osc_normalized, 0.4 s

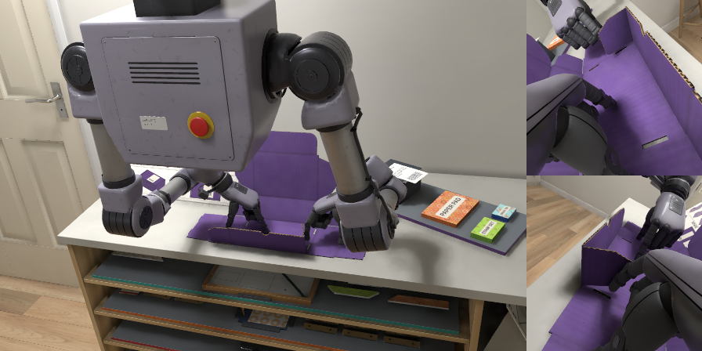R 322 -154 24, -21 8 -97, 0 100 9, 50, tips 15 2 124, 24 90 126, 5 43 74, -11 40 66, -27 37 59. L 344 73 12, -1 -1 -100, -17 99 -1, 72, tips 15 13 122, 26 -104 125, 5 -44 74, -11 -40 66, -27 -37 60. Base. Camera -794 -418 829, 83 31 -47, 31 -95 -9

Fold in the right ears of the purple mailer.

[-0.177, 0.226, -0.025, -0.069, 0.202, 0.019, -0.06, 0.000, 0.000, 0.000, 0.000, 0.006, 0.001, 0.000, 0.000, 0.000, 0.000, 0.000, 0.000, 0.000, 0.000, 0.000, 0.000, 0.000, 0.000, 0.000, 0.000, 0.000, -0.19, -0.005, -0.009, 0.000, 0.000, 0.000, 0.000, 0.000, 0.000, 0.000, 0.000, 0.000, 0.000, 0.000, 0.000, 0.000, 0.000, 0.000, 0.000]
